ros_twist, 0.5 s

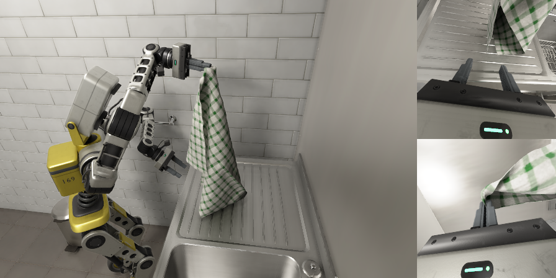R 481 -274 642, 67 -73 -14, -9 10 -99, 3. L 394 -131 117, 61 -54 -57, -68 -74 -3, 60. Camera 126 -1003 881, 36 76 -54, 89 -45 -3

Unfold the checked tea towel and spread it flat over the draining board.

right_twist: {linear: {x: 0.000, y: 0.000, z: 0.000}, angular: {x: 0.00, y: 0.00, z: 0.00}}
right_gripper: {position: 0.000}
left_twist: {linear: {x: 0.087, y: -0.081, z: -0.068}, angular: {x: -0.14, y: -0.07, z: -0.16}}
left_gripper: {position: 0.060}
